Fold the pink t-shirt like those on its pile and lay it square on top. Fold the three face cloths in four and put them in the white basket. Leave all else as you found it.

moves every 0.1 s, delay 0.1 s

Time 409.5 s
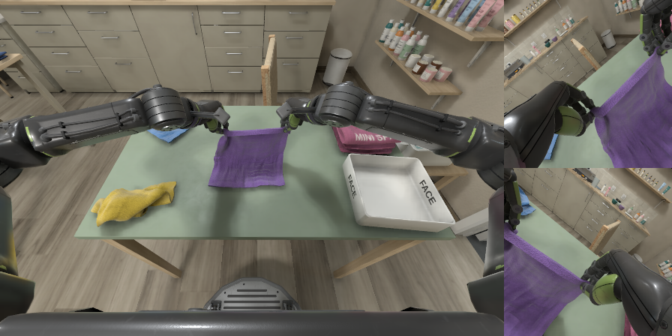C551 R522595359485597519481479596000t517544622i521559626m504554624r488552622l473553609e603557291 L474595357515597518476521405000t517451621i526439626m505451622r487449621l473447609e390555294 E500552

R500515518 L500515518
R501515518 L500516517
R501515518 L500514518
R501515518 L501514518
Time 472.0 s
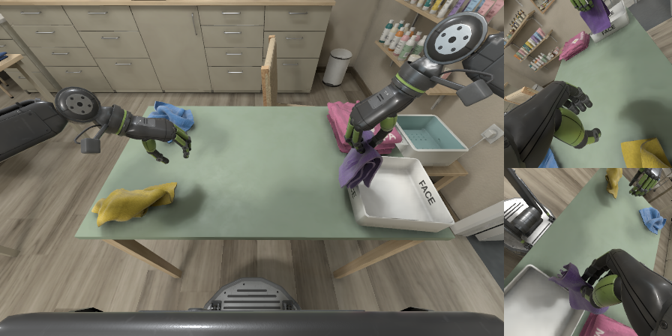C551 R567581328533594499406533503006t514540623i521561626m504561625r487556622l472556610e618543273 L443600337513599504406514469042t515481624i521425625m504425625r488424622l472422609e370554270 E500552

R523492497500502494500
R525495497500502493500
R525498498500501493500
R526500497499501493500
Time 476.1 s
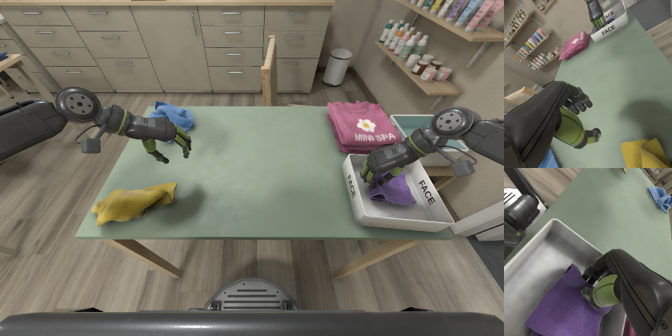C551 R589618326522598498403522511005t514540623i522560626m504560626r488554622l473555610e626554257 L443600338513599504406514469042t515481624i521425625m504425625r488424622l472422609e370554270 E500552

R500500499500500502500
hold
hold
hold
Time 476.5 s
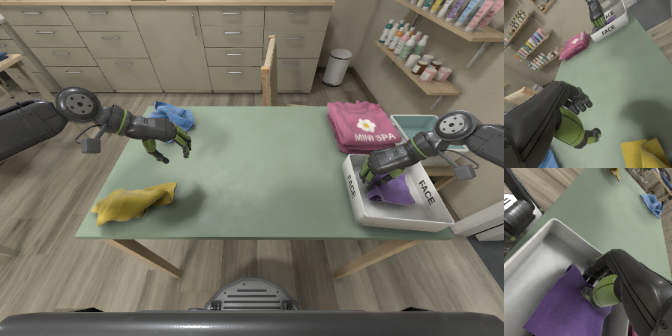C551 R588620326514599499402514511005t514540623i522560626m504560627r488554622l473555610e626555257 L443600338513599504406514469042t515481624i521425625m504425625r488424622l472422609e370554270 E500552

hold
R499500499
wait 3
Rt503514495i499489496m500493497r500500499l499501500
Rt502503499i499497498m500499498r500505500l499506500
Rt502490501i499505499m500505498r500507499l500511500
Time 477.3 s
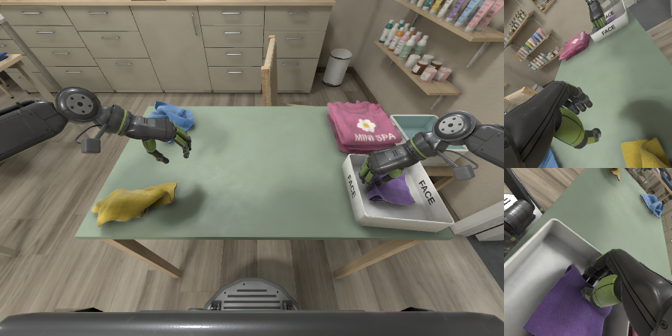C551 R588620326514599499402514511005t514540623i522560626m504560627r488555622l472556610e626555257 L443600338513599504406514469042t515481624i521425625m504425625r488424622l472422609e370554270 E500552

Rt501486502i499507500m500507499r500511499l501510500
Rt501486501i500507500m500507499l500510500
Rt501489500m500504500r500507500
Rt501492500i500501500m500501500
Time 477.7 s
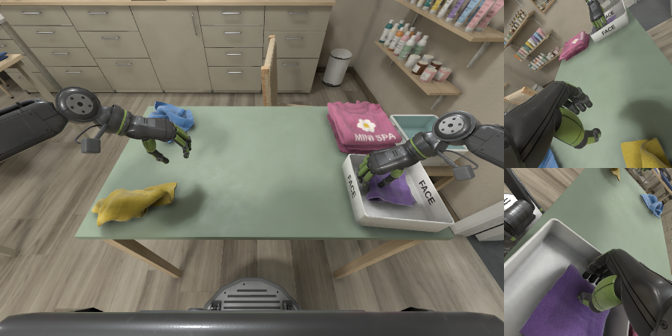C551 R588620326514599499402514511026t515527624i521568625m504568625r488566621l472568610e626555257 L443600338513599504406514469042t515481624i521425625m504425625r488424622l472422609e370554270 E500552

Rt500498500
R500499499t500502500
Ri500499500r500497500l501497500
R500499499t500507499i500497499m500499499r500494500l501494500
R501499499t500511498i500494499m500497499
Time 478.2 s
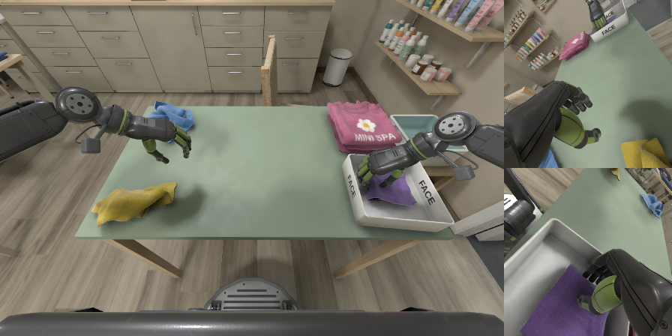C551 R588620326514599499402514511029t515524624i521568625m504568625r488568622l472570610e626555257 L443600338513599504406514469042t515481624i521425625m504425625r488424622l472422609e370554270 E500552

Rt500511498
Rt500507499
Rt500501500m500498500r500498500l500498500
Rt500498501r500497500l500497500
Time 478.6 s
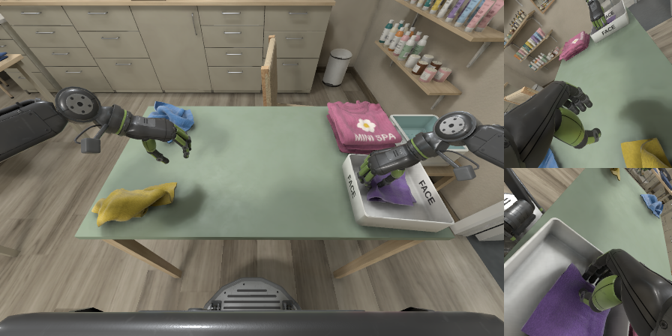C551 R588620326514599499402514511015t515533623i521563625m504566624r488563622l473564610e626555256 L443600338513599504406514469042t515481624i521425625m504425625r488424622l472422609e370554270 E500552

Rt500497501m500499501
Rr500498500
Rt500498501l500499500
R500494499500500501500t500498500i500501500
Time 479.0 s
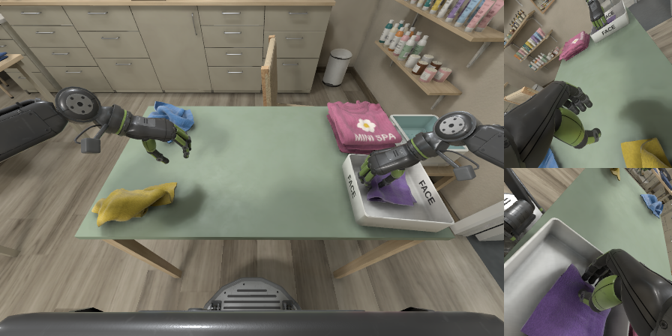C551 R588620326514599499402514511016t515532623i521562625m504564625r488560622l473562610e626555256 L443600338513599504406514469042t515481624i521425625m504425625r488424622l472422609e370554270 E500552

R499486499t500496501i500503501m500502500r500504500l500504500
R499479499500500502500t500494500i500507501m500505500r500509500l500508500
R499476499500500503500t500494501i500507501m500505500r500509500l501508500
R500474499500501503500m500504500r500508500l500508500
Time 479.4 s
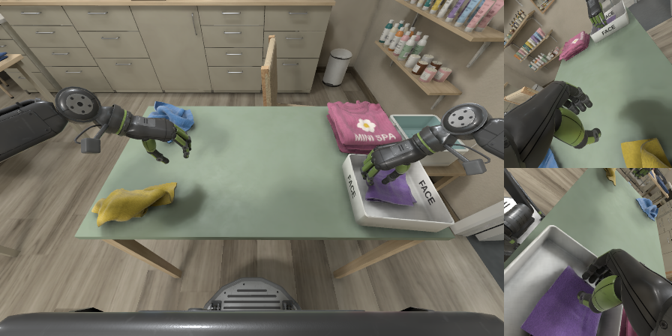C551 R588614326512599499401512511025t515527624i521567625m504567625r488565622l473566610e626554256 L443600338513599504406514469042t515481624i521425625m504425625r488424622l472422609e370554270 E500552

R502473498500501503500i500502500r500504500
R503475497500501502500t500499500
R504478497500501502500
R503484497
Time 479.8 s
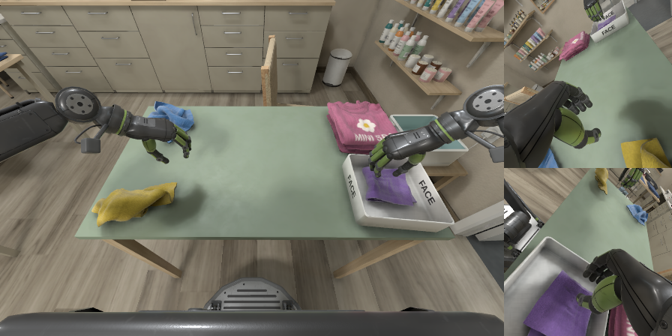C551 R589605325508600499401508513031t515524625i521570626m504570625r488570622l473572610e627552254 L443600338513599504406514469042t515481624i521425625m504425625r488424622l472422609e370554270 E500552

R502492498
hold
hold
hold
R494497500501501500500 L497498498500499500500
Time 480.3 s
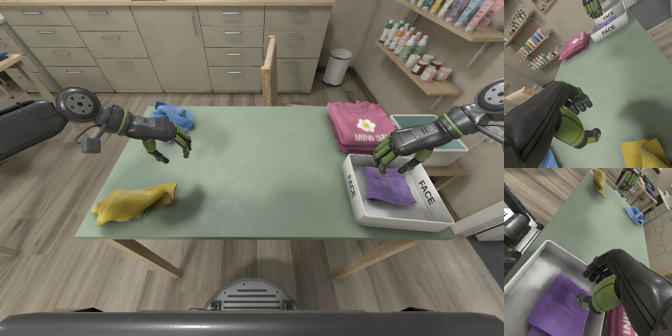C551 R590601325507600499401507513031t515524625i521570626m504570625r488571622l473573610e627552253 L443600338513599504406514469042t515481624i521425625m504425625r488424622l472422609e370554270 E500552

R488495502 L495497498500497501500
R482493503500500501500e498496507 L492496497500496501500e499499498
R477491504500500502500 L489496496500495500500t500499500m500501500l500501500e495497490
R470490505501500502500 L486496495500494500500e494497486
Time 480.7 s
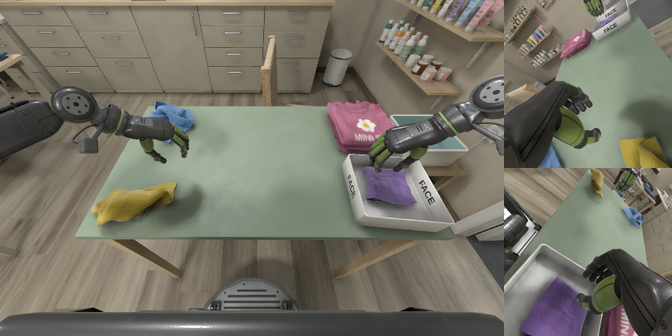C551 R585599326506600499401506514031t515524625i521570626m504570625r488571622l473573610e626551254 L441599337512599504407513465042t515481624i521425625m504425625r488424622l472422609e369553268 E500552

R464491505 L485495495500493501500t500498500m499500500r500501500
R459493504501500501500 L484495494499492501500t500499500i500501500m500501500
R457497502500500501500 L483495495499491501500t500499500l500501500
R456499501500500502500 L483495494500490501500
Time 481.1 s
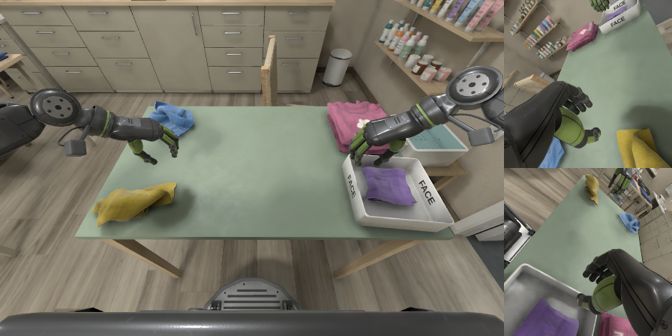C551 R573596328505600500401505514031t515524625i521570626m504570625r488571622l473573610e624550261 L435598336511599505410512457040t515480625i521425625m504425625r488425622l472423609e366552262 E500552

R455500502e490498522 L484496494500491501500t500499500r500501500
R456499501501499501500e488496524 L484496494499491501500t499500500e498498492
R455499501 L485497494499491501500t500499500l500501500
R455500501 L485498494500491501500i500501500
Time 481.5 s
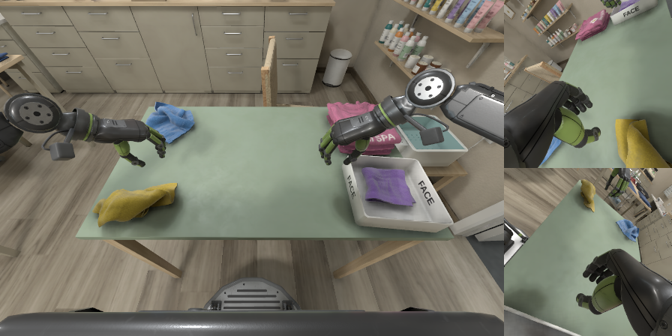C551 R553596329503600500401503513031t515524625i521570626m504570625r488571622l473573610e620550270 L428597334509599505417510445039t515480625i521426625m504426625r488426622l472424609e364552255 E500552

R455499501t500501500i500499500m500499500r500499500l500499500 L486497494500491501500i499500500
R455500501500499501500e478497528 L487498494499491501500i500501500m500501500
R455501501e476496528 L487498494499491501500t500499500m499500500r500501500
R455500501e476497526 L488498494499491502500m500501500
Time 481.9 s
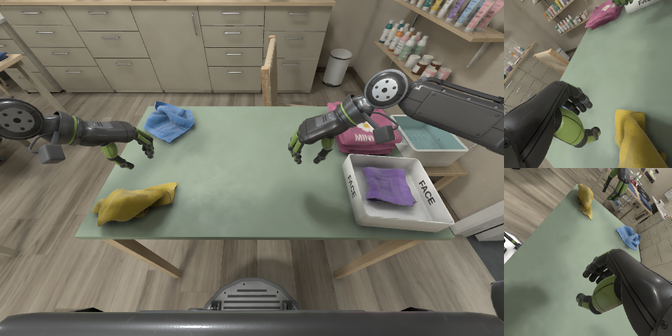C551 R531596330502600500401502512030t515524625i521569626m504569625r488570622l473572610e612549282 L421596331506600505427508432038t515479625i521427625m504427625r488426622l472424609e363551248 E500552

R455500501501500501500e473499526 L488498494499491502500m500500501l500501500
R455501501e471497525 L489499494499491501500i500501500m500501500
R456502500500499501500 L490499494499490501500m500501500
R456501500 L490499494499490500500
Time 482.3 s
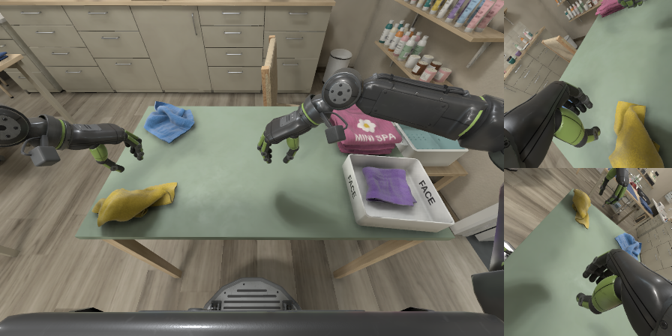C551 R511597331502600500401502512029t515525625i521569626m504569625r488570622l473572610e600548294 L415596329504600504437506423036t515478625i521427625m504427626r488427622l472425609e362551243 E500552

R456500501 L491499494499491500500t500499500r500501500
R456501501501500501500e464498519 L491501494499491500500t499500500
R456501500501500502500e465497516 L492501494499491499500
R457502500501499502500e464499514 L492502494499491499500
